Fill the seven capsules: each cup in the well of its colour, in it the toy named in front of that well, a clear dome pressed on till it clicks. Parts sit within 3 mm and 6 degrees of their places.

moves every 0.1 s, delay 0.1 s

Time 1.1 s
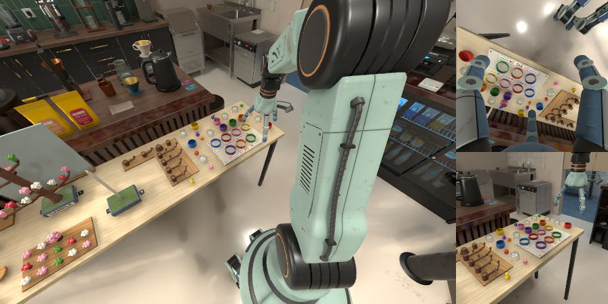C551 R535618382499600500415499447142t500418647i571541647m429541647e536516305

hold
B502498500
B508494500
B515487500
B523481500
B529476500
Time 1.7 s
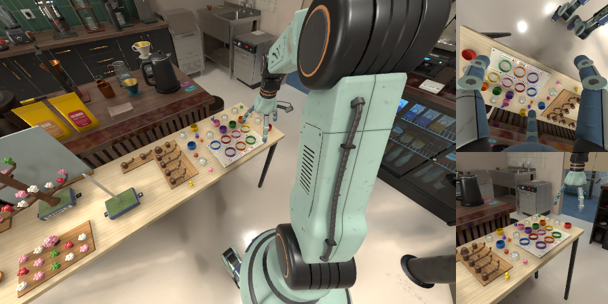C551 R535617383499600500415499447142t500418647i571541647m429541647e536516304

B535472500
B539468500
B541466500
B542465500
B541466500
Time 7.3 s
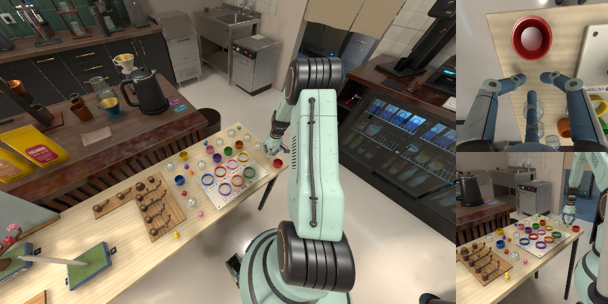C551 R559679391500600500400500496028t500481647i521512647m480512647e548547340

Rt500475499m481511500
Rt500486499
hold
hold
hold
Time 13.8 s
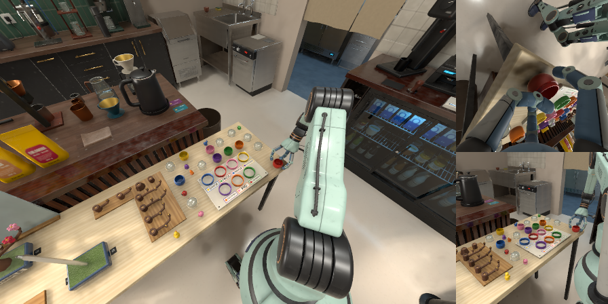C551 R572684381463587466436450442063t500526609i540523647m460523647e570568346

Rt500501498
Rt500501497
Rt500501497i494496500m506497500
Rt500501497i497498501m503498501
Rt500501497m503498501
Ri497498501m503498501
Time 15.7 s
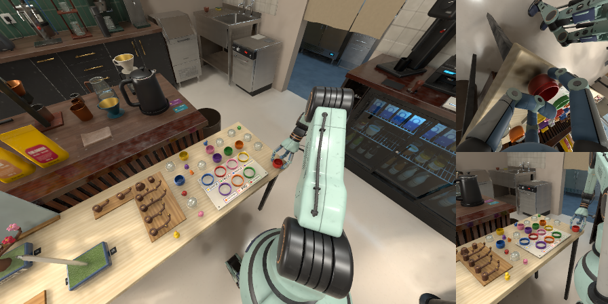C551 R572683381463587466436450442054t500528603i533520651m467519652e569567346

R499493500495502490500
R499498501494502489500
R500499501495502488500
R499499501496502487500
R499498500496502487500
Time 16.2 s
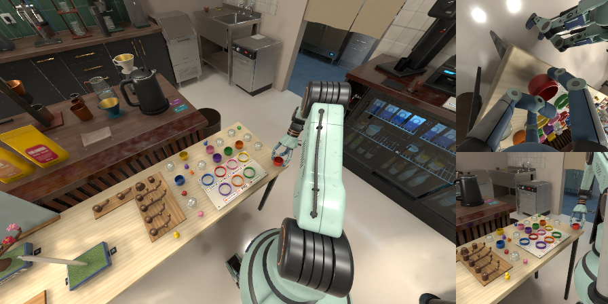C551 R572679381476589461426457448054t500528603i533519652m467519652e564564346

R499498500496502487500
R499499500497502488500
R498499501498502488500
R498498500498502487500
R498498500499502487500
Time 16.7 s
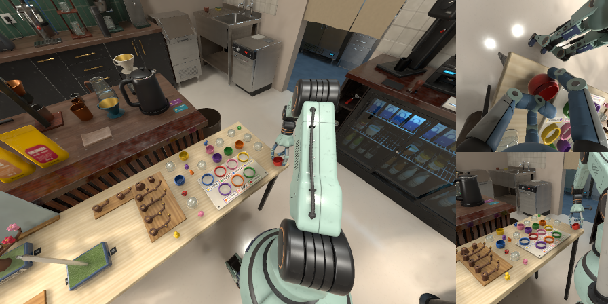C551 R572678381496590456416473453054t500528603i533519652m467519652e557563347

R499498500499502488500
R499498500500501487500
R498498500500501486500
R497498500501502486500
R498499500502502486500
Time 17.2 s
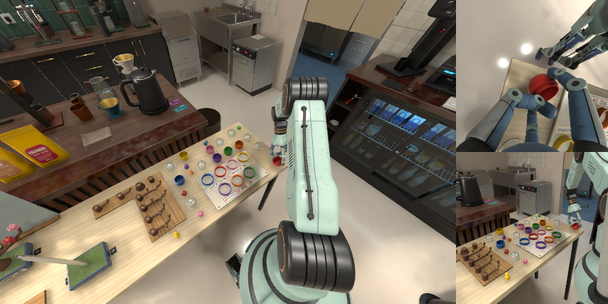C551 R572677381516587454410494456053t500528603i533519652m467519652e550562348

R499499500502501487500
R498499499502501489500
R498498499502501488500
R497498500503501487500
R497499499504501487500
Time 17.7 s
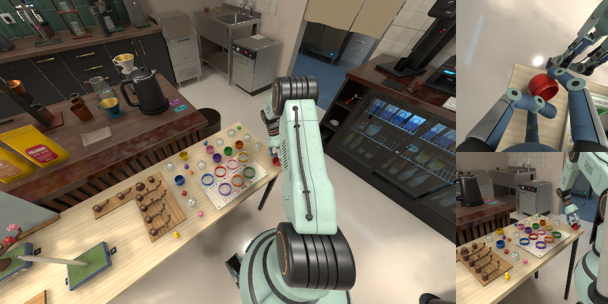C551 R572676380536583457410517459054t500528603i533519652m467519652e543561348

R497499499505500487500
R497498499505500488500
R497498499505500488500
R497499499506499488500
R498500499507499489500
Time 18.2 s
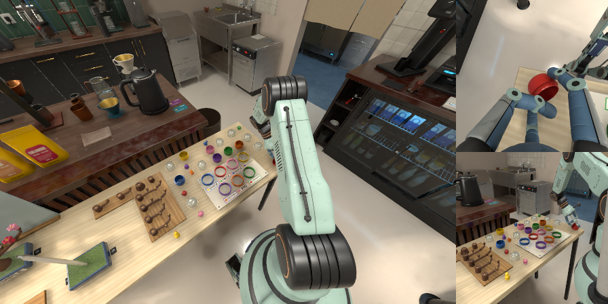C551 R571675380556574464418544463054t500528603i533519652m467519652e534561348

R497499499507499490500
R498499498507498490500
R497499498507498490500
R497499498508498490500
R497500498508498491500
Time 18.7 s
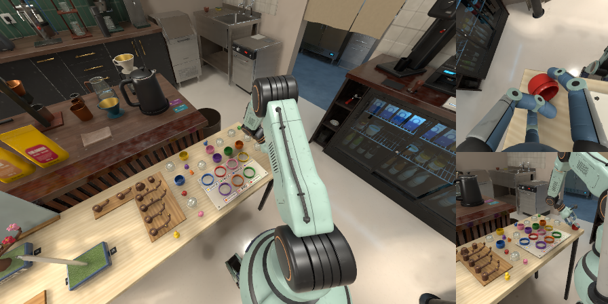C551 R570674380571566475430563468054t500528603i533519652m467519652e528561347

R498500498509498492500
R498500498510497492500
R498499498510496492500
R497500497511496493500
R498500497512496494500
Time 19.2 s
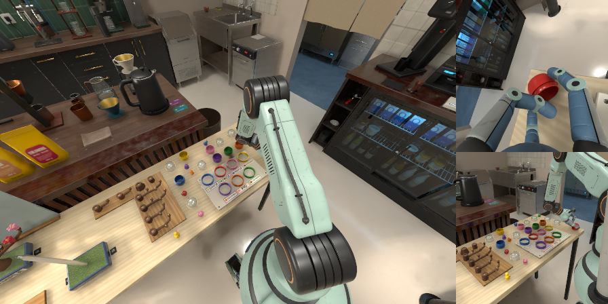C551 R569674379581558489441577476053t500528603i533519652m467519652e524560346

R499500497511496496500
R499500497510497497500
R499500497510497497500
R499501497510496498500
R499504498507497499500
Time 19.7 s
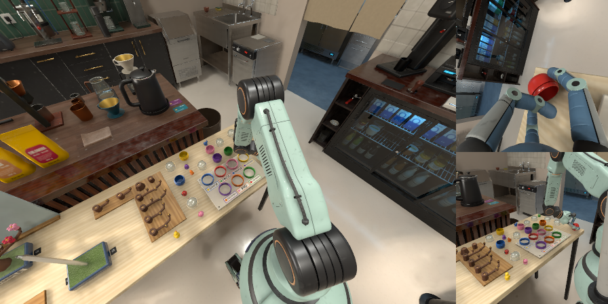C551 R569673378586551506449586490054t500528603i533519652m467519652e520560345

R500506499
R501505500
R500503500
hold
R500501500
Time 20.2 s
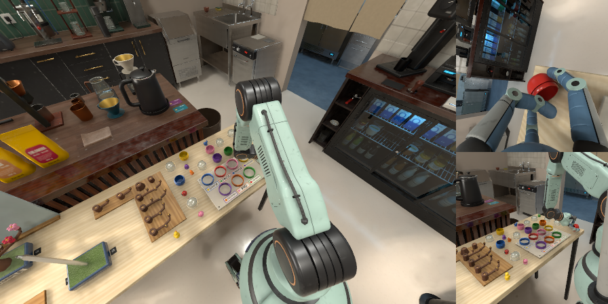C551 R568675378586550511450587494053t500528603i533519652m467519652e519561345

hold
hold
Ri507504500m493504500
Rt500500499
Ri508504501m492504501
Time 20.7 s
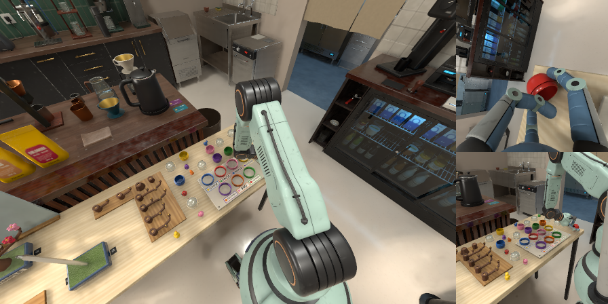C551 R568676378586550511450587494054t500528603i533519652m466519652e519561345

Ri503502499m497502499
Ri503502499m497502499
Ri503502499m497502499
Ri503502499m497502499
Ri503502499m497502499
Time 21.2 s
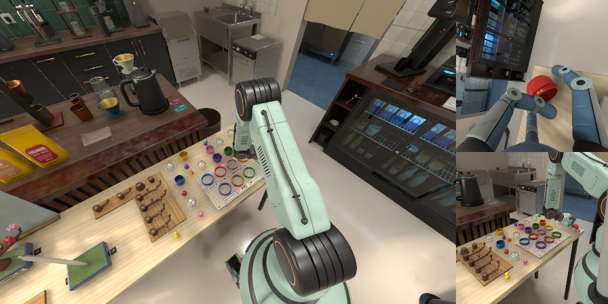C551 R569676378586550511450587494067t500528602i542524652m458524651e519561345

Ri503502499m497502499
Ri503502499m497502499
Ri503502498m497502498
Ri503502498
Rm497502498
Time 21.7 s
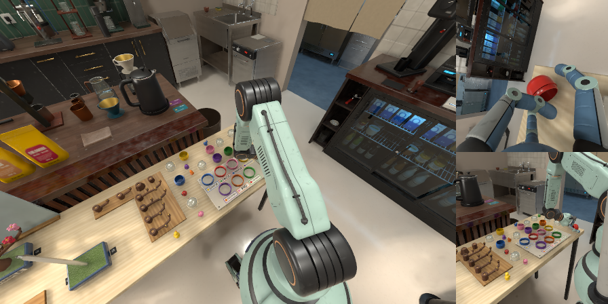C551 R569676378586550511450587494072t500528602i545526650m455526650e519561345

R499499500i503502498
R497497499m498502498
R492494499m499501499
R487490498i499500499m500500499
R481487497i499499499m501499499
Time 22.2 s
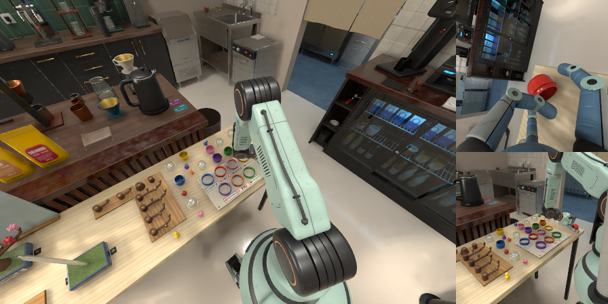C551 R567674377586550511450587494077t500528602i548528647m452528647e518560344

R478486497
R485491498
hold
hold
hold
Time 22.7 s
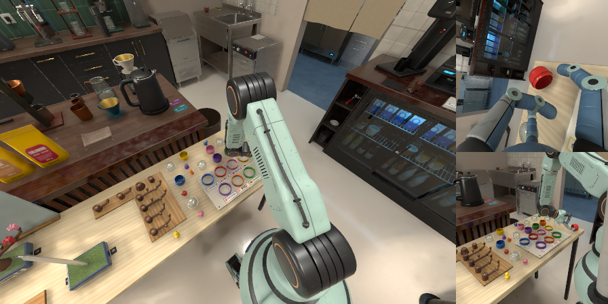C551 R559669376586550511450587494075t500528602i547527647m453527646e513556341

R502496501500500504500t500490516i485491500m515491500
R504492501499500508500t500457539i493496500m507496500
R507493500498501513500t500433541m504498500
R509496501497501516500t500443526
R510497501497500517500t500463508
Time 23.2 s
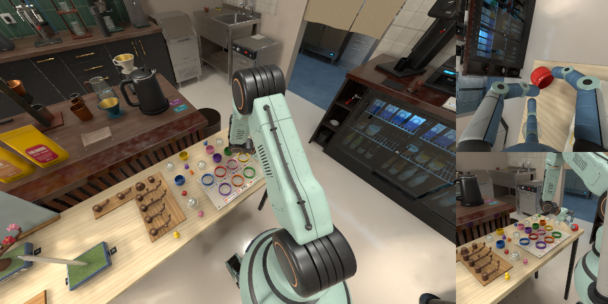C551 R561667377578562510438578493059t500479643i540523647m461523647e520547337

R510498501498500518500
R510498501498500518500t500492500
R510498502497501518500
R510499501497501518500
R511499501498500518500
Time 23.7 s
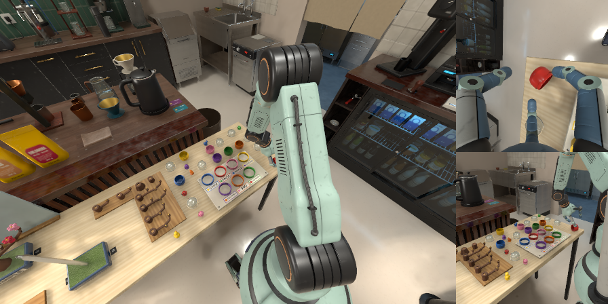C551 R565667377556583506418556490077t500454646i540523647m460523647e531538333

R511499501498500518500
R511499502498500518500
R511500502498500518500
R511499502497500518500
R511500501497500518500
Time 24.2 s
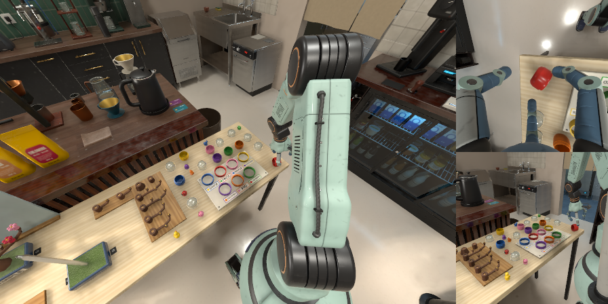C551 R571667378522598503403522489077t500453646i540523647m460523647e547534329

R511501501498500518500
R510502501498500518500
R509502501497500518500
R509503501497500518500
R510504502498500518500
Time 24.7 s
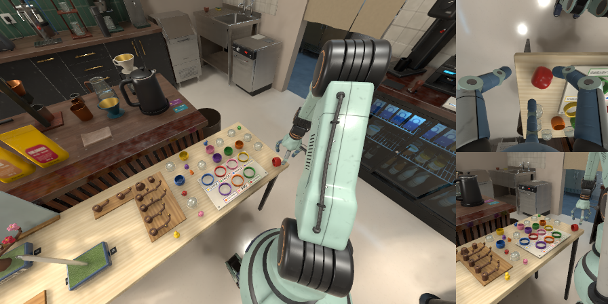C551 R575668379492600499401492489077t500453646i540523647m460523647e558537331

R509505501498501519500
R508506501498501518500
R506508501498500518500
R505508500498500517500
R503505500499500511500
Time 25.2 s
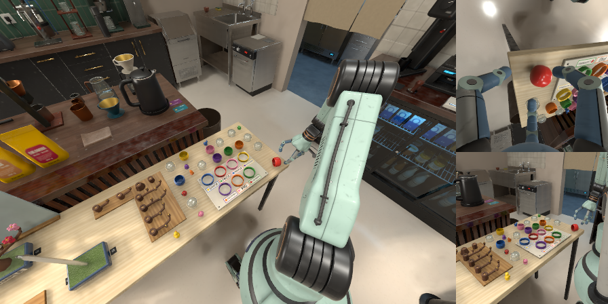C551 R578670379459591495409459490077t500453646i540523647m460523647e573548335

R501502500
hold
hold
Rt500511500
Rt500507504
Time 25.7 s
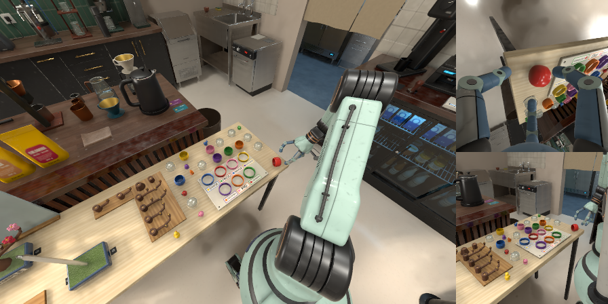C551 R579671379450587495414450491077t500453646i540523647m460523647e577552336

Rt500512501
Rt500521495
Rt500524492
Rt500523490
Rt500520489
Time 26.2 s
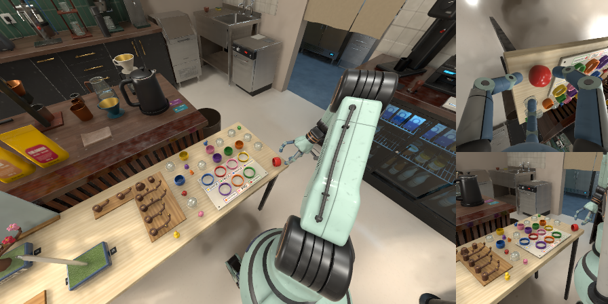C551 R579671379450587495414450491058t500482642i540523647m460523647e577552336

Rt500517489
Rt500515491
Rt500513492
Rt500512493
Rt500511492
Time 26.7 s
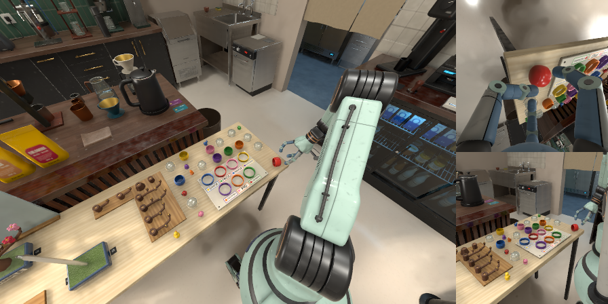C551 R579671379450587495414450491049t500505629i540523647m460523647e577552336

R499501500t500507493
R494509499t500507492
R490518499t500507493
R489520499t500507493
R490517499t500506493
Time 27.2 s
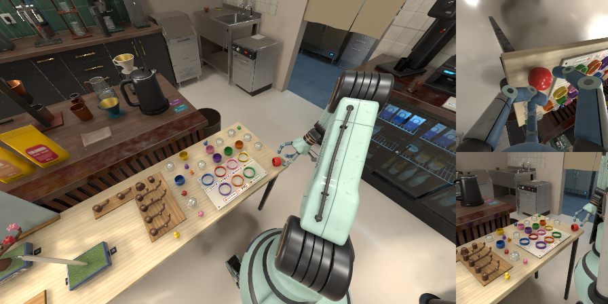C551 R576675379450587495414450490058t500519617i540523647m460523647e576554337

R493513499t500504494
R495509499t500503496
R496506499t500502497
R498504500t500501497
hold
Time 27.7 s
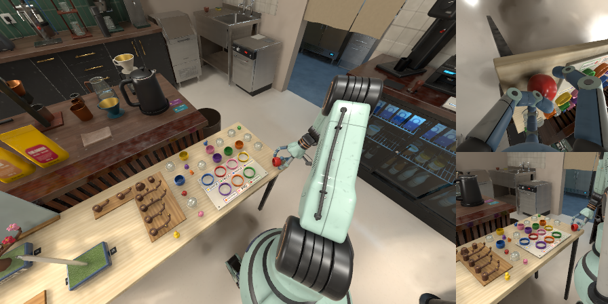C551 R572682379450587495414450491063t500526609i540523647m460523647e575557339

R500500500t500501498
Rt500501498
Rt500501498
Rt500500498i494497500m506497500
Rt500500498i497499502m503498502
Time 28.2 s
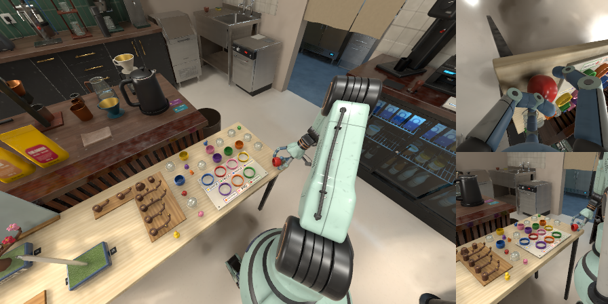C551 R572682379450587495414450491064t500527605i540523647m460523647e575557340

Rt500500498i497499502
Rt500501497i497498501m503498501
Ri497498501m503498501
Ri497498501m503498501
Rt500500501i497498501m503498501
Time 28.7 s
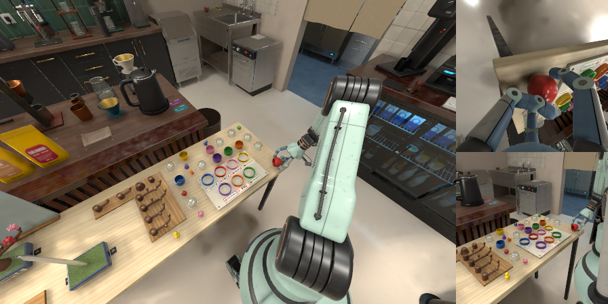C551 R572682379450587495414450491057t500528601i535520649m465520649e575557340

Ri497498501m503498501
Rt500500501i497498501m503498501
Ri497498501m503499501
Rm503499501
Ri497499501m504499501
Ri496499501
R500500500m504500501
R500496500m504499501
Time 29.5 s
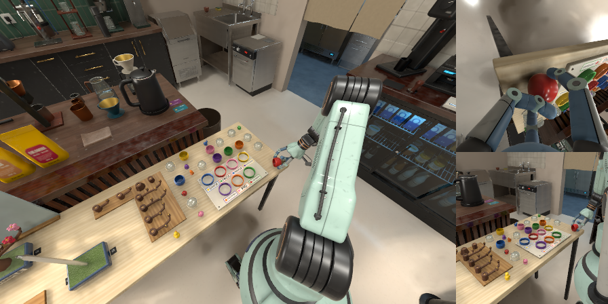C551 R572682379450587495414450491052t500528602i532518651m467519651e575557339

R500493500499500499500i495499500m505499500
R500493501496499496500
R499496502492499492500
R499498502491498491500
R499498502492498490500
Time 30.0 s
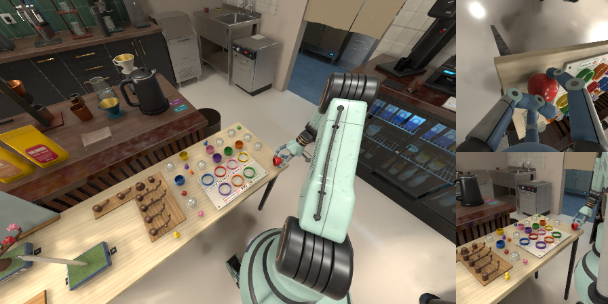C551 R573679379459590485410458494052t500528602i532518652m468519652e571556340

R499498502492498489500
R498497501492499488500
R498497502493499488500
R498497502494499488500
R499498501495499488500
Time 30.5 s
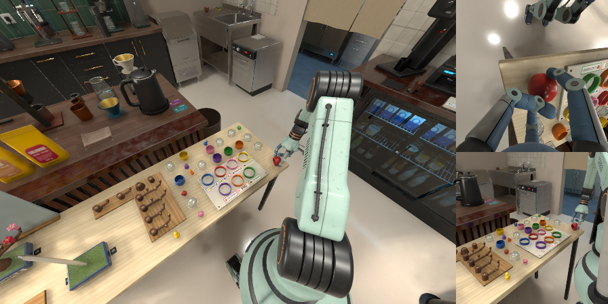C551 R572678379477593473403475496052t500528602i532518652m468519652e565555342

R498498501495499488500
R498498501496499488500
R498499501496499488500
R497498501497499488500
R497498501497499487500
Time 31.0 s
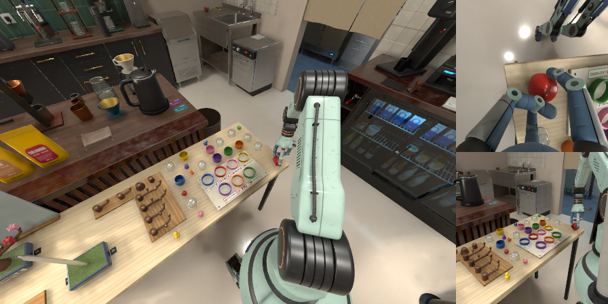C551 R572677379499594465400497496052t500528602i532518652m468519652e557555344

R497498501498499487500
R497499501498499487500
R497499500499499487500
R497499500499498487500
R497498500500498487500
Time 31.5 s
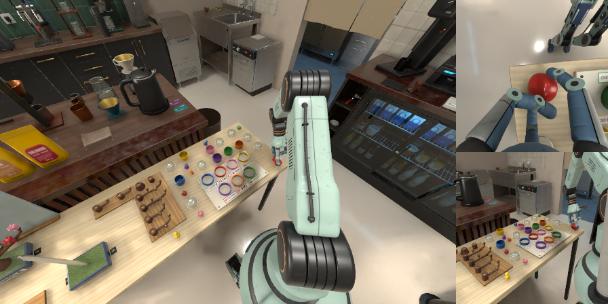C551 R571676380522590462402521493052t500528602i532518652m468519652e548556345

R497498501501498487500
R497499500501498487500
R496499500502498487500
R496499500502497487500
R497499499503497487500
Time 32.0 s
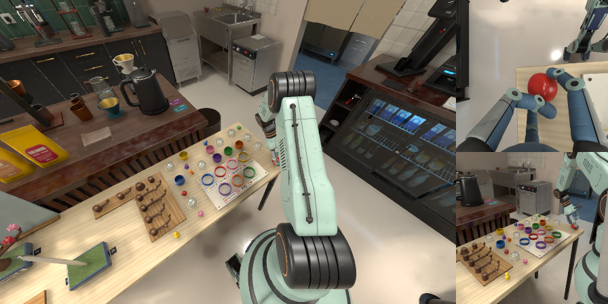C551 R570675380547581465412546490052t500528602i532518652m468519652e538557346

R497499499503497487500
R496499499504496488500
R496500499504496489500
R497500500504496489500
R497500499505495489500
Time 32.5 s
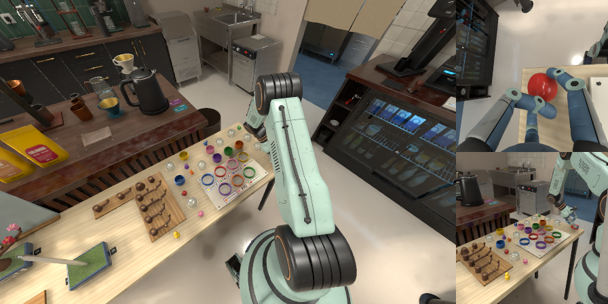C551 R569675379564572473424564489052t500528602i532518652m468519652e532558346

R497500499506495489500
R497500498506495490500
R497500498506494491500
R497500498506494491500
R497501498506494492500
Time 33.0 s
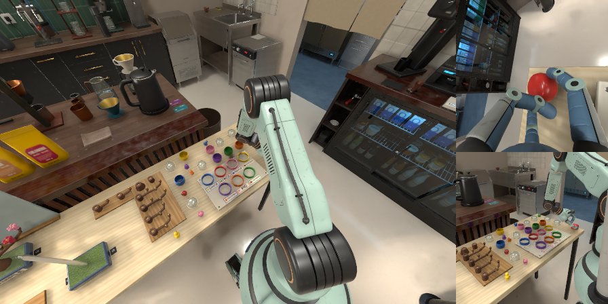C551 R568674379579560488439578490052t500528602i532518652m468519652e524560346

R498501497507493492500
R498500497508493492500
R498500497508493493500
R498501498507493495500
R499506499
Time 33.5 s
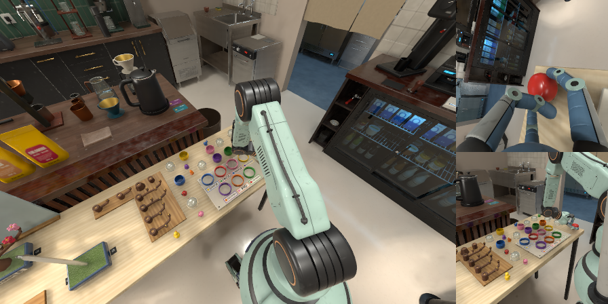C551 R567674378587549506452587494052t500528602i532518652m468519652e519562345

R500510499501499499500
R500508499
R500504500
hold
hold
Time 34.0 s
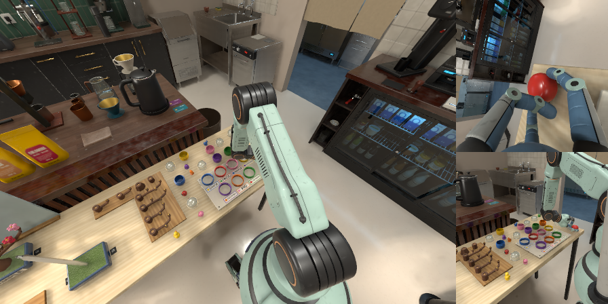C551 R567677378588547509453588495052t500528602i532518652m468519652e517565346

hold
Ri507504500m493504500
Rm492504501
Ri508504500m492504500
Ri503502499m497502499
Ri503502499m497502499
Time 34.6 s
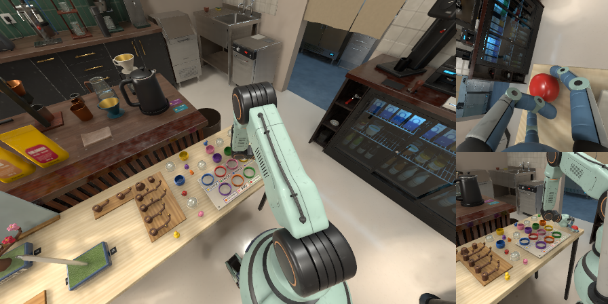C551 R567677378588547509453588495063t500528602i539522652m460522653e517565346

Ri503502499m497502499
Ri503502499m497502499
Ri503502499m497502499
Ri503502499m497502499
Ri503502498m497502498
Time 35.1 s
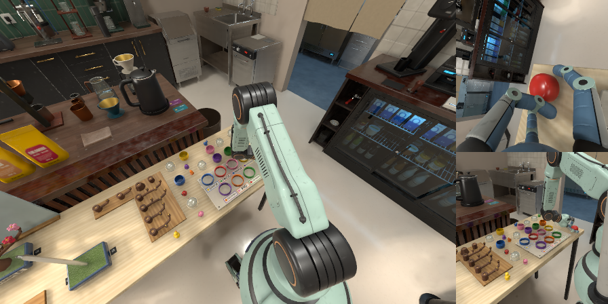C551 R567677378588547509453588495068t500528602i542524651m457525651e517565346

Rm497502498
Ri503502498
Rm497502498
R499499500i503502498m497502498
R497497500
